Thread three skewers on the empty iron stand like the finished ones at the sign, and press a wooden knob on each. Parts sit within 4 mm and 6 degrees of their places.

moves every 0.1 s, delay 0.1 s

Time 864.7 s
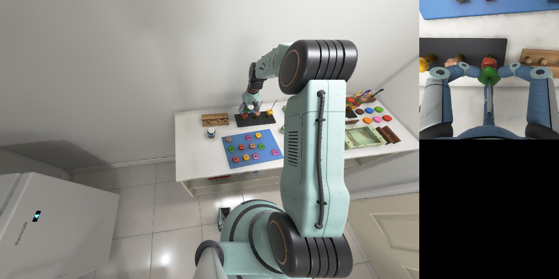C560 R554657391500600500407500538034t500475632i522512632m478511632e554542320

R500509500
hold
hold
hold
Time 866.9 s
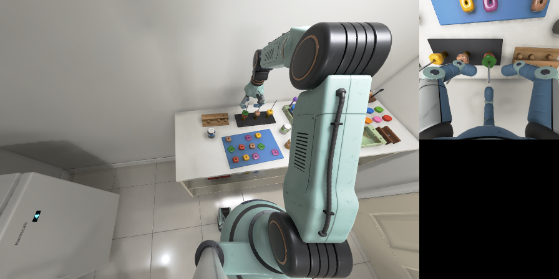C560 R554639387500600501408500538047t500468632i527516633m472516632e554533313

R504505457
R504523460
R503536466
R503544472
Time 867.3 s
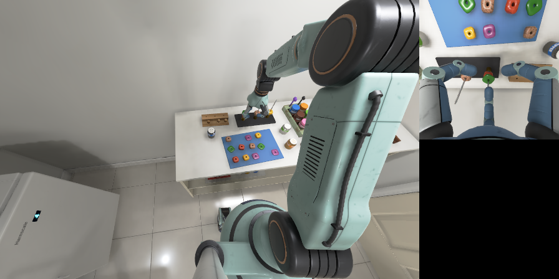C560 R556643370500600501408500538047t500468632i527516633m472516632e554523304

R502545477
R502542481
R502536483
R501528487
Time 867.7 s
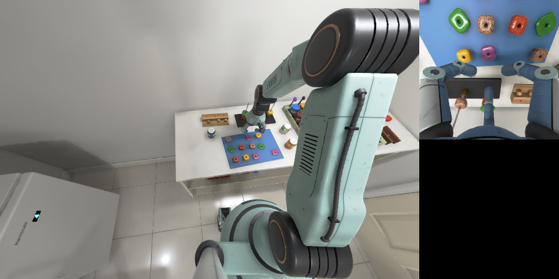C560 R557662360500600500408500538047t500468632i527516633m472516632e555528308

R501519491
R500512494
R500506497
hold
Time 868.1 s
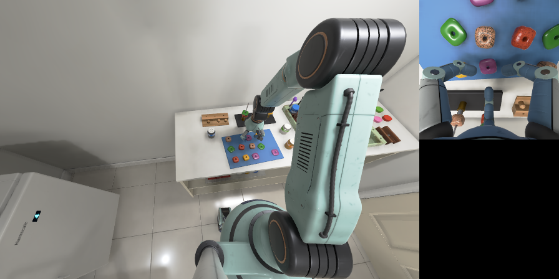C560 R557670356500600500408500538047t500468632i527516633m472516632e555531312

hold
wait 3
R502506500500500501500
R503513500
R502519500
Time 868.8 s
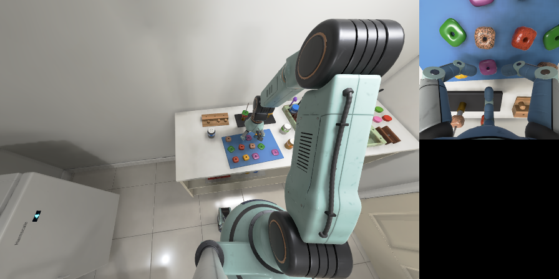C560 R557671356500600500408500538047t500468632i527516633m472516632e556532312

R500520500
R500515500
R500508500
R500503500
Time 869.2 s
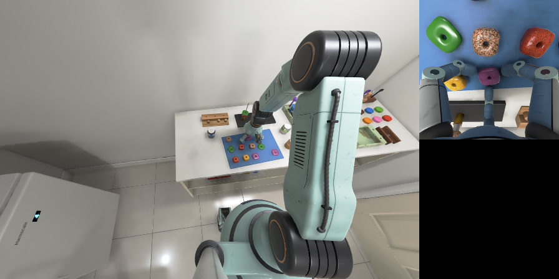C560 R558678356499600500408499538047t500468632i527516633m472516632e556538317

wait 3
Rt500501501m500500501
hold
hold
Rt500504501i496498501m504498501
Rt500504500
hold
